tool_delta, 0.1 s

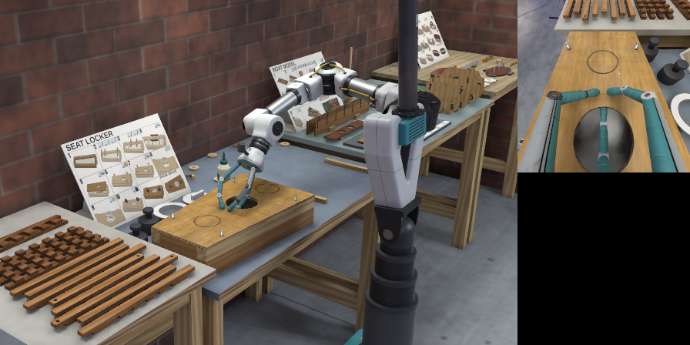R -84 867 1856, -43 71 -56, -48 35 81, 21, tips 0 -15 198, 13 6 198, -18 10 200. Base. Camera 971, 0 37 93, 100 -1 0

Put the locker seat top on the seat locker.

R494502500501498499516t500489501i509507502m496502499 B500500500
